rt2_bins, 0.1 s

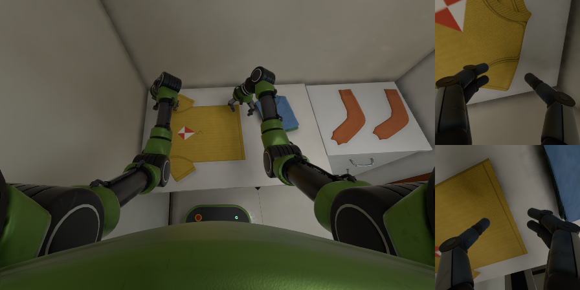R 631 -121 868, -6 -5 -100, -23 -97 6, 63, tips 0 -39 145, 12 41 146, -12 41 146. L 663 252 875, 17 0 -99, 32 95 5, 60, tips 0 38 145, 12 -39 146, -12 -39 146. Base. Camera 95 0 1657, 40 0 -92, 0 -100 0

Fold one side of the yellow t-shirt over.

0 127 129 126 129 129 115 124 128 130 127 128 128 128 128 128 128 126 129 127 130 132 115 126 128 127 128 128 130 129 128 130 129 128 128 128
